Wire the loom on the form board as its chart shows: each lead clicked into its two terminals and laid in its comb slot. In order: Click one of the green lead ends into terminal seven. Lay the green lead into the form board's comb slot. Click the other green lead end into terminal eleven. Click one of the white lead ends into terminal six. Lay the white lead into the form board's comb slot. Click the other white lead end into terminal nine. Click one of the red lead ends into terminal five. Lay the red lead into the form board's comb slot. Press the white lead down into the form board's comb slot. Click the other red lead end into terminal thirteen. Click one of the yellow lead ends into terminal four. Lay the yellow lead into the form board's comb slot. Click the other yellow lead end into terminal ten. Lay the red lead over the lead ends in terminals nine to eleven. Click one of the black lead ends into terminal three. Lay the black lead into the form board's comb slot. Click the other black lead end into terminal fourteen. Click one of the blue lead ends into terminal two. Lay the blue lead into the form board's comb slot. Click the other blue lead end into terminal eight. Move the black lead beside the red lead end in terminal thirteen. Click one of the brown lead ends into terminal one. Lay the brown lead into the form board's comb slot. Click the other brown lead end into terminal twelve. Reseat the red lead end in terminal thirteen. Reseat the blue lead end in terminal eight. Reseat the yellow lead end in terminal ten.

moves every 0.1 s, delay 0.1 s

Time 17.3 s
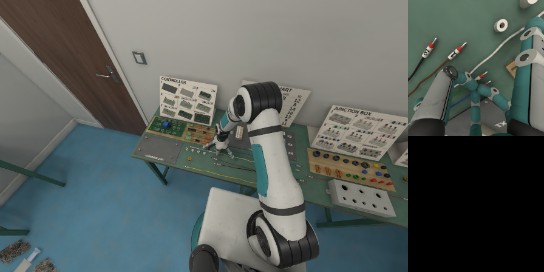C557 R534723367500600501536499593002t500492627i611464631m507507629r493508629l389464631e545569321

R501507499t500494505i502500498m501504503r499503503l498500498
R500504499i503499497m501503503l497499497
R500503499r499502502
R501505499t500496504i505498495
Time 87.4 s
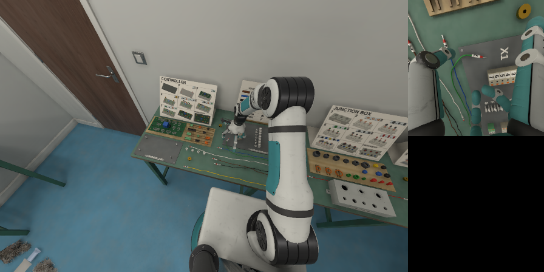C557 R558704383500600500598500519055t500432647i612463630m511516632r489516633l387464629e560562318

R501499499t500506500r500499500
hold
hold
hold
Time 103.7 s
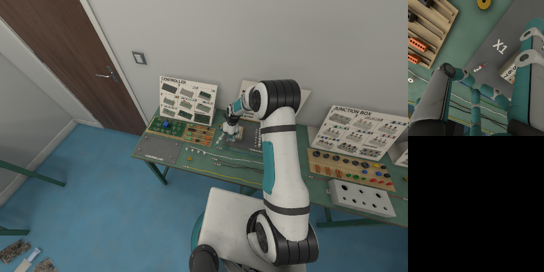C557 R550708386500600500585500448017t500483633i611464631m510513633r490513633l389464631e556567321

R501508499l497499497
R501508499
R501507499
R500506499
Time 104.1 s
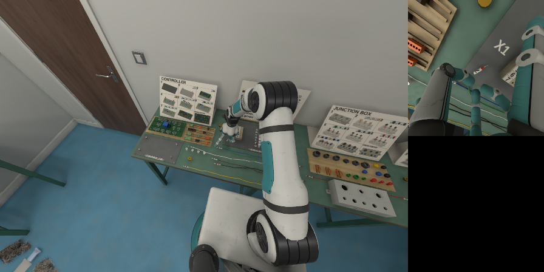C557 R550712386500600500585500448017t500483633i613463629m510513633r490513633l388464630e556569323

hold
R501500498i499500500
hold
hold
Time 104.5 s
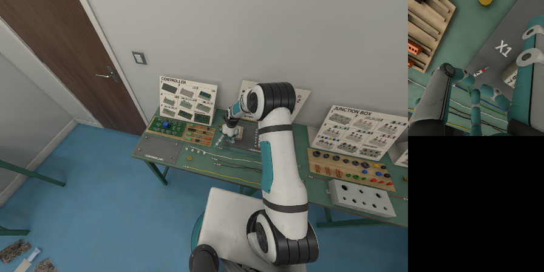C557 R550713386500600500585500448017t500483633i612463630m510513633r490513633l388463630e556570323

R502508501500503500500
R503516503500505500500i501500500
R503517502500504500500i500500501
R502511501501502500500i500500501
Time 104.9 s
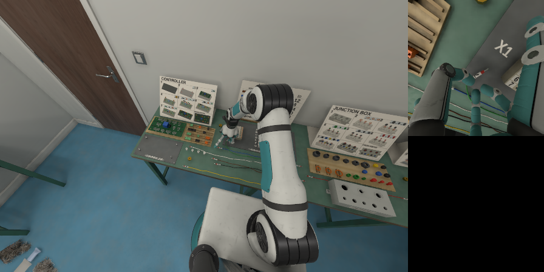C557 R550718387500600500583500444017t500483633i613463628m510513633r490513633l388463630e556574325

R501509499
R500508499
R500506499i501500499
R501503499
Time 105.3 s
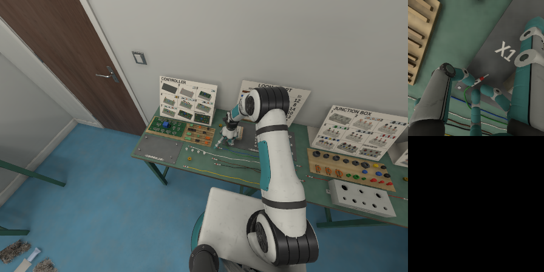C557 R550722387500600500582500443017t500483633i611464631m510513633r490513633l388463630e556577327

R501501499
R501501499
hold
hold
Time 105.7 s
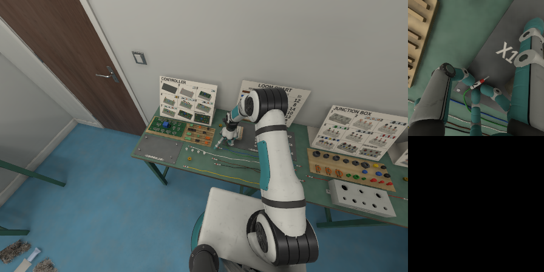C557 R550723387500600500582500443017t500483633i611464631m510513633r490513633l388463630e556578327

hold
Rt500503500m498497500r502497500l499500499
Rt500505500m497496500r503496500
Rt500505500m497496500r503496500
Rt500505500m497496500r503496500
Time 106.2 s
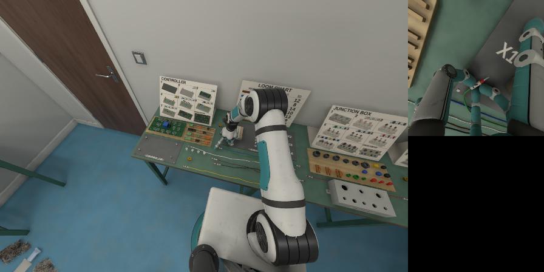C557 R550723387500600500582500443008t500488633i611464631m507510633r493510633l389464631e556578327

Rt500505500m497496500r503496500
Rt500505500m496495499r504496500
Rt500501499m498499498r501499498
Rt500502497i501500499m497498496r502498496l499500499
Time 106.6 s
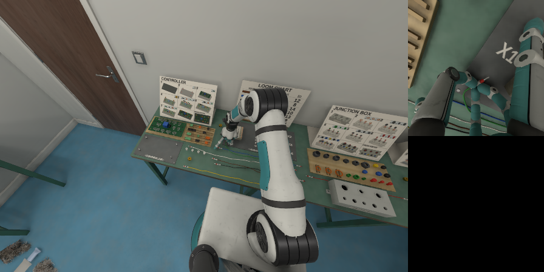C557 R550723387500600500582500443004t500491634i611464631m507508635r493508635l389464631e556578327

Rt500503496i497501502m497497496r503497496l503501502
Ri495502504l505501504
Ri495502504l505501504
Ri497501502l502501502
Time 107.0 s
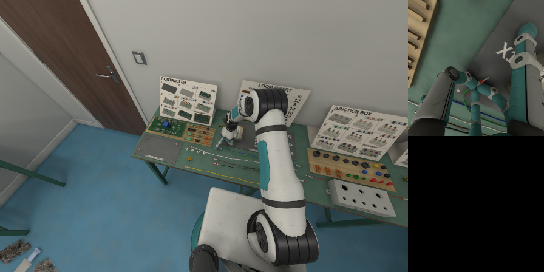C557 R550723387500600501582500443004t500491632i604466637m507508633r493508633l397466637e556578327

Rl501501501
R500500498t500503498i499500501
hold
R501498498
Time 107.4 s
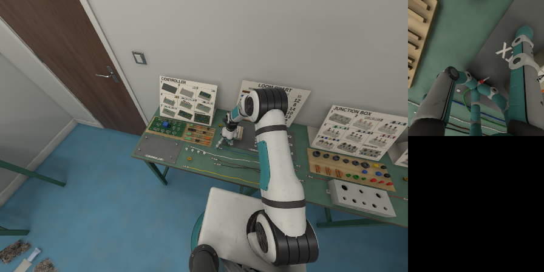C557 R550723387500600501582500443004t500491632i604467637m507508633r493508633l397467638e555577327

R501494499499498501500
R501490499499497502500
R502489497499497502500
R505488493498496501500
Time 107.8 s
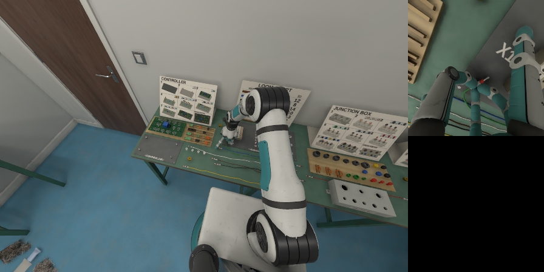C557 R551720386498600499584501446004t500491632i603467638m507508633r493508633l397467638e556575326

R509484489498493502500
R515486487497491503500
R522493488497491503500
R524502491497492503500
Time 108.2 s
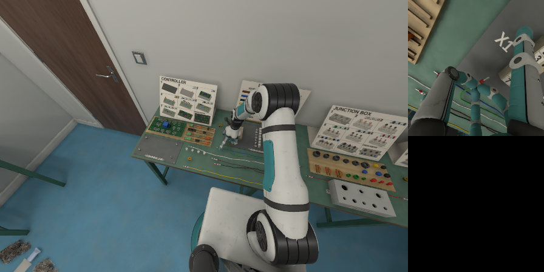C557 R557716382495600496590502456004t500491632i603467638m507508633r493508633l397467638e561571324

R522508494497493503500
R515509496498495502500
R507505497
hold
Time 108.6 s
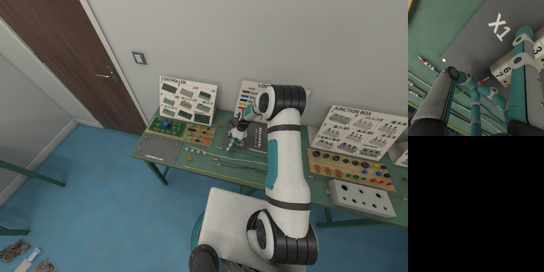C557 R563719380493599492593504463004t500491632i603467638m507508633r493508633l397467638e565574325

hold
hold
R504498503t500505497m496495496r505495495
R507498506500500499500t500507495i499500501m494493494r506493493l501500501
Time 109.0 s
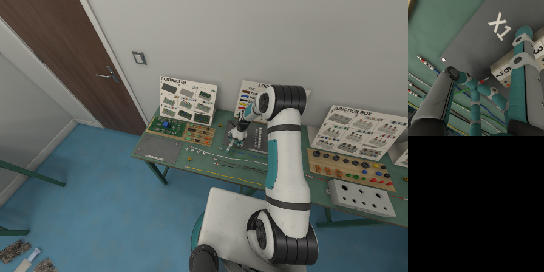C557 R564719381493599492593504462004t500491632i603467638m507508633r493508633l397467638e565574325

R506499505i498501501l502500501
R503499503t500507495i498501501r506493493
R501498502i498501501l502501501
R501497503500500498500i495502503l504501502
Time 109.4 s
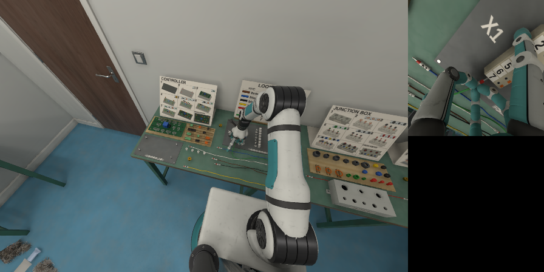C557 R564719383494599492593502462003t500491632i599468640m506508633r493507633l401468640e566575326

R500495504497499491500i494502503l505502503
R498493505494499485500i495502503l505502503
R496493507493499481500i495502503m496493493l505502503
R496494507494499480500i495501502m497492493
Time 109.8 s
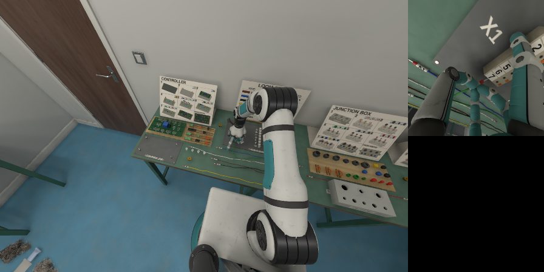C557 R564717384512598484592483464003t500491632i594470643m504509634r493506632l406470643e559578328

R496495508495499479500
R496495508496499480500m499490492r507496495l502500501
R497495508499499487500t500508494m498491492r507495495
R499495507502499494500
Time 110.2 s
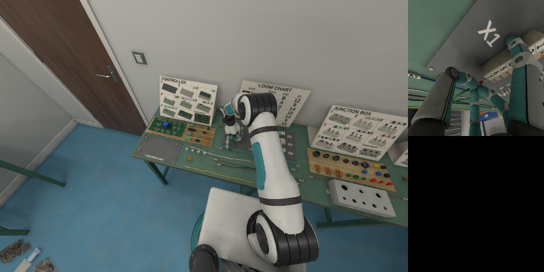C557 R563716386537591478584458467004t500491632i589471645m502511634r492506632l408470644e551585330

R502495506503499498500
R502495505503498499500
R502495505503499499500
R502496505503499499500
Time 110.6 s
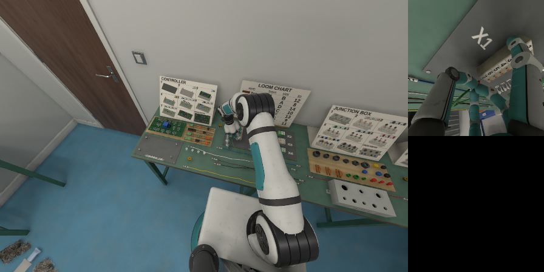C557 R563714389539590482584457466001t500491633i589471645m504504630r491507633l409470644e550584329

R503497504
R502498503
R501497498
R499495494
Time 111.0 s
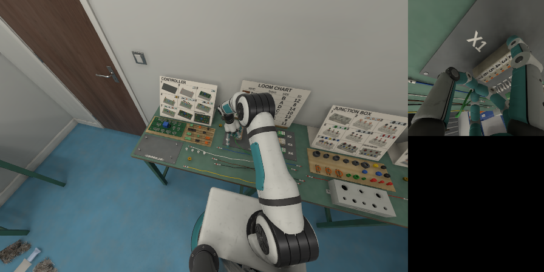C557 R564713390539590484584457466001t500492633i589471645m504504630r492508634l409470644e550584329

R499490494
R500485496500499502500
R502485498499493509500
R505488499496486517500
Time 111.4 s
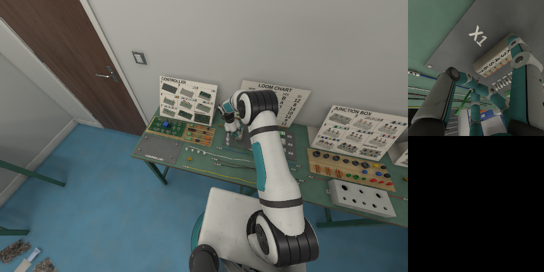C557 R564709389535592485588462470001t500492633i589471645m504504630r492508634l409470644e552578327

R508492501494481522500
R510496503492480523500
R512499504490480523500
R512501504488481522500
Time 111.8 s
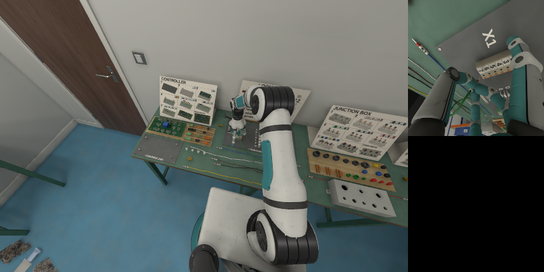C557 R567707390506597478600495504001t500492633i589470645m504504630r493508634l409470644e562577327

R511503504488482519500
R510503503489484516500
R506502501493491509500
R502500499498497503500
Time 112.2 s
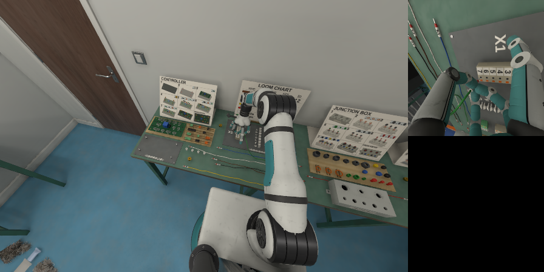C557 R569708391493594465597515521001t500492633i589470645m504504630r493508634l409470645e568589331

hold
hold
hold
hold
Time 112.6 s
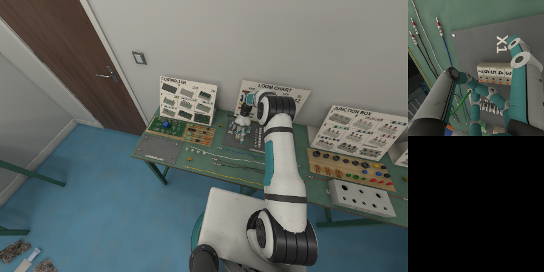C557 R569708391493594465596515522001t500492633i589470645m504504630r493508634l409470645e568588331

R501499499
hold
R502500498
R504504498
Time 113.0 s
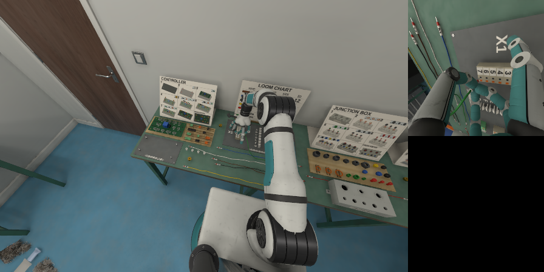C557 R570709391493594465596515522001t500492633i589470645m504504630r493508634l409470645e568588331

R505506498
R505504497
R504502497
R503502497
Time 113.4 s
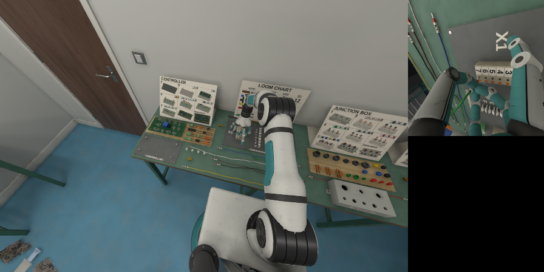C557 R571711391493594465596515522001t500492633i589470645m504504630r493508634l409470645e569590331

R502503497
R501502498
R500503500
R500504501
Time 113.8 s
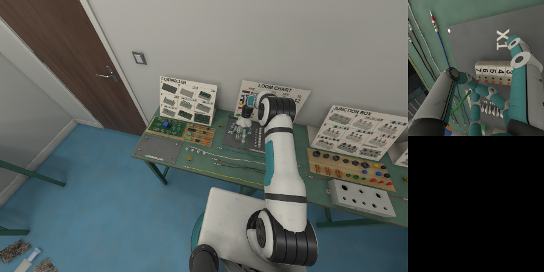C557 R571712391493594465596515522001t500492633i589470645m504504629r492508633l409470645e569591332

R500503501
R500502500
hold
hold
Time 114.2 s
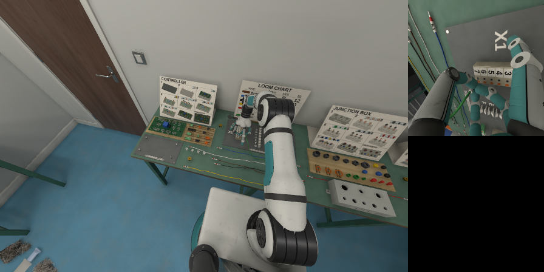C557 R571712391493594465596515522001t500492633i589470645m504504629r492508633l409470645e569591332

hold
hold
hold
hold
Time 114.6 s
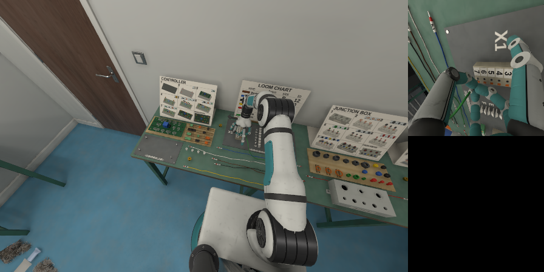C557 R571712391493594465596515522001t500492632i589470645m504504629r493508633l409470645e569591332

hold
hold
R501497499
R502495499
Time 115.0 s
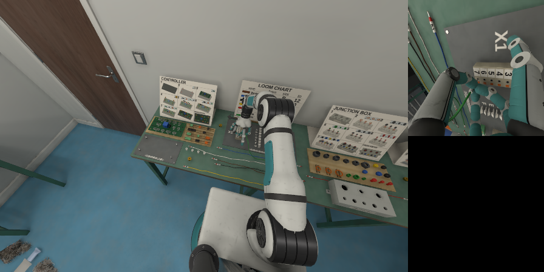C557 R571712391493594465596515522001t500492633i589470645m504504629r493508633l409470645e569591332

R501496499
R499498498
hold
hold
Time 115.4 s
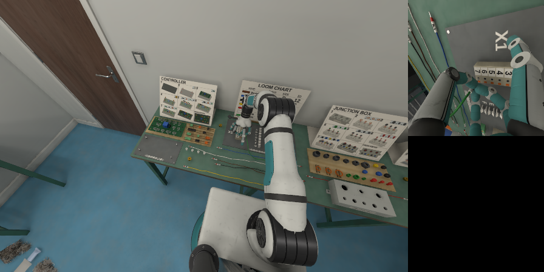C557 R571712391493594465596515522001t500492633i589470645m504504629r493508634l409470645e569591332

hold
hold
R500499498
hold
R501500498
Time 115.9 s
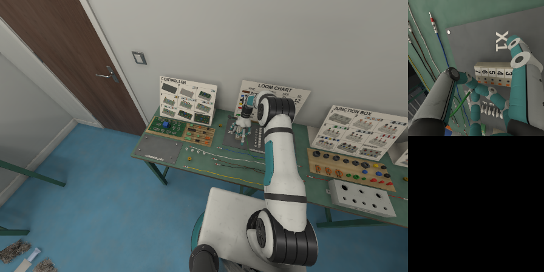C557 R571712391493594465596515522001t500492633i589470645m504504629r493508634l409470645e569590332

R501502498
R501503499
R500502499
R500502499
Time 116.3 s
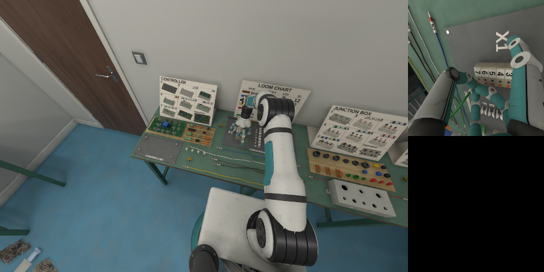C557 R571713391493594465596515522001t500492633i589470645m504504629r493508633l409470645e569591332

hold
hold
hold
hold
R501499498t500504497m498498499r503496497
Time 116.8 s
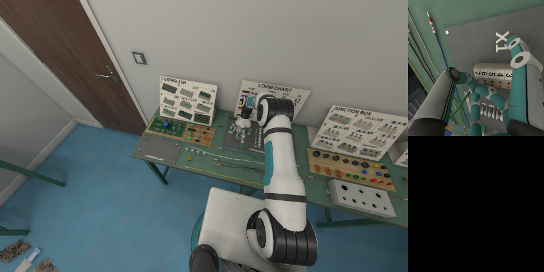C557 R571713391494594465596515522001t500492633i589470645m504504629r493508633l409470645e569592332

Rt500500499m500499500r500499500
R501499499t500499500m500501500r500501500
Rt500499500m500501500r500501500
R500498496t500498500i503499499m501502500r500502499l497499499
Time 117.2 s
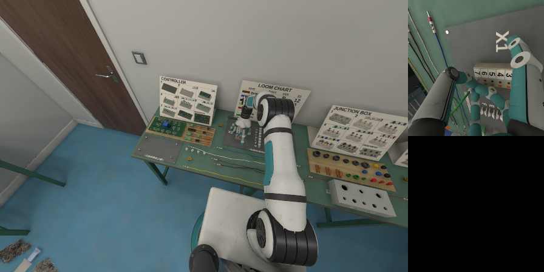C557 R571713391493594465596515522003t500490633i589470645m505504630r492509634l409470645e569591332

R500497494t500497499i504499498m502503500r499502499l496499498
R500496493t500493500i508498496m504506501r497504499l493498496
R501497494t500494500i513496492m505508502r498504499l488496492
R501498496i513496492m504508502l487496491
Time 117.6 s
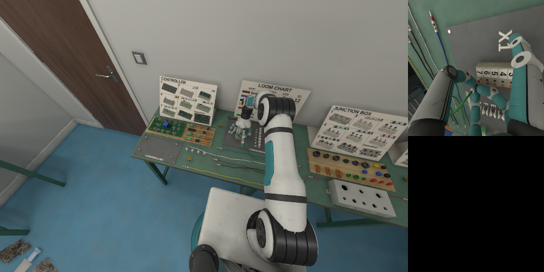C557 R571712389493594465596515522012t500485633i596469642m508509630r490512633l403468642e569589331

Ri512496491m502504502r500501500l490497492
R500499499i509497493m500501501l492498493
Ri506498495
Rt500502500i504499496m499499500r501499500l496499496
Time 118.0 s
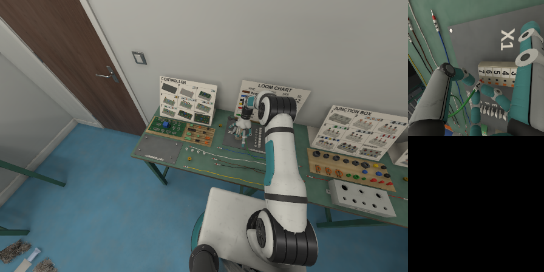C557 R571712388493594465596515522018t500483633i610464632m510514632r490514633l390464632e569589331

R501499499t500505500m497496500r503496500l498499498
R501499500t500505500r503496500
Rt500505500m497496500r503496500
Rt500505500m497496500r503496500
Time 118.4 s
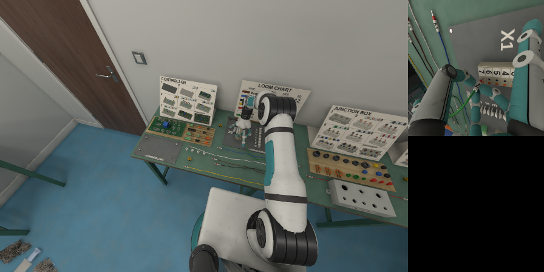C557 R571712389493594465596515522010t500488633i609465633m508511633r492510633l387463629e569589331

Rt500505500m497496500r503496500
Rt500500499m500500499r504495500
R501500499t500503498i504499496m498498498r502498498
Rt500507494i502499498m496494495r504496494l504501504
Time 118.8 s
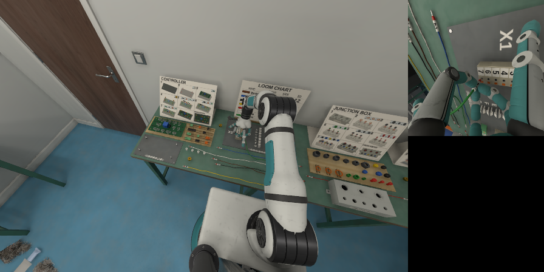C557 R571712389494594465596515522005t500489633i609465633m507509633r494507635l387463629e569589331

R501499500t500509493i498501502m495493494r504495493l506502505
R501499499i495501504r505494494l506502505
Ri494502504l506502505
Rt500508494i495502504m494492494r505493494l506502505
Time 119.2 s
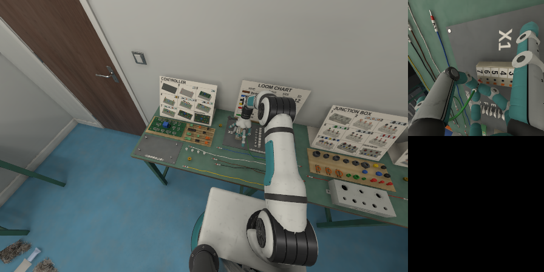C557 R571712389494594465597515522004t500491632i604466637m507509633r494507633l394465635e569589331

Rt500511491i495502504m493490491r507491491l506502505
Rt500515486i494502504m490487487r509488487l506502504
Rt500515486i498500501m490486487
R500501498t500515486r510487487l503501502
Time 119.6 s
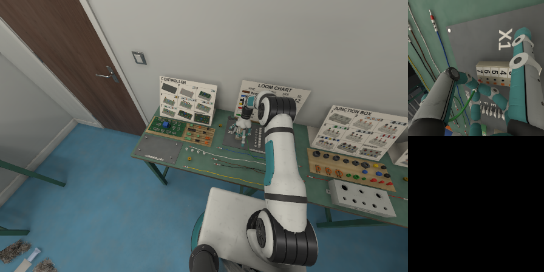C557 R571712389494594465597515522003t500492632i598468641m507509633r494507632l400468640e569589331

R500503498i498501501l505502503
R500505497m490486487
R499506497i496502502
R499507497i496501502l503501501
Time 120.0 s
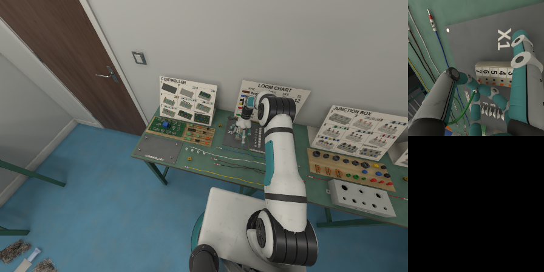C557 R571713390494594466597514522003t500493631i596469642m507509632r494507632l405469643e569590332

R499508496i496501502l503501501
R500507497i496501502r510488487l503501501
R499506497l503501501
hold
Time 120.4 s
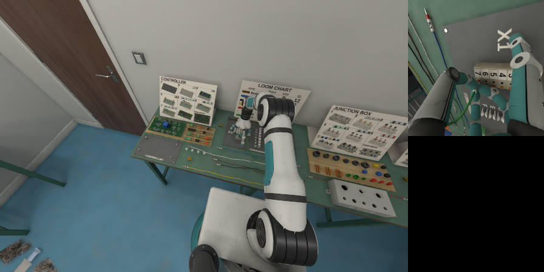C557 R571715390494594466597514522003t500493631i592470644m506509632r494507632l409471644e569592332

R498505496i498501501
R499505495
hold
R500505495
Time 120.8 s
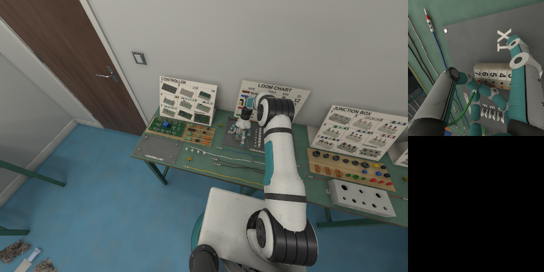C557 R571715390494594466597514522003t500493631i590471645m506509632r494507632l411471645e569591332

hold
R500505496
R499505496
hold
hold
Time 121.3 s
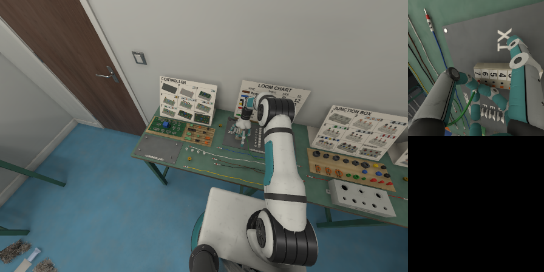C557 R571715390494594466597514522003t500493631i590471645m506509632r494507632l411471645e569591332

R499501496
R499498497
R500497497
hold
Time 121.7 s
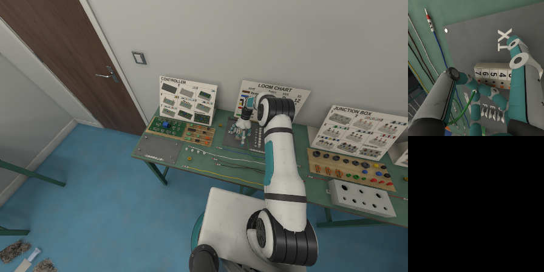C557 R571714389494594466597514522003t500493631i590471645m507509633r494507632l411471645e569591331

hold
hold
R499497498
hold
R499497498
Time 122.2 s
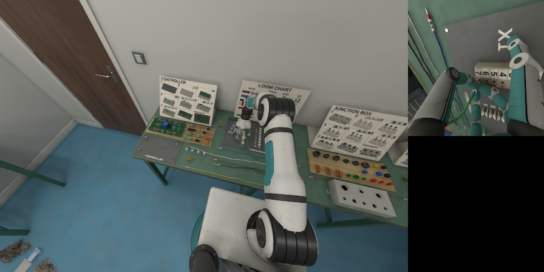C557 R571714389494594466597514522003t500493632i590471645m507509633r494507632l411471645e569590331

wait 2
Rt500513488i502499499m490487488r508489488l498499499
R500497498t500504494i511496494m495494493r503496494l490497495
Rt500494499i517494489m501501498r498503498l482494489
Rt500491501i515495490m503504500r496506500l484495489
